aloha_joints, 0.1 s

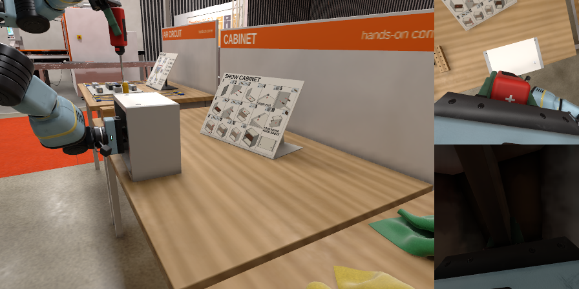R joints 67 -2 -124 54 -23 -75 -136, 601 -22 871, 100 -2 -1, -1 0 -100, 16. L joints 90 12 -57 76 64 -100 25, 567 44 1180, 31 -17 -94, -50 -87 -1, 42. Torso joints 520. Base. Camera 387 -910 1139, 45 83 -33, 88 -48 1
[1.565, 0.208, -0.996, 1.324, 1.120, -1.747, 0.429, 0.38, 1.171, -0.034, -2.160, 0.938, -0.400, -1.301, -2.376, 0.14, 0.520, 0.000, 0.000, 0.000]

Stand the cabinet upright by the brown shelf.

[1.593, 0.069, -1.024, 1.199, 1.082, -1.713, 0.454, 0.29, 1.169, -0.031, -2.157, 0.948, -0.403, -1.306, -2.374, 0.00, 0.521, 0.000, 0.000, 0.000]
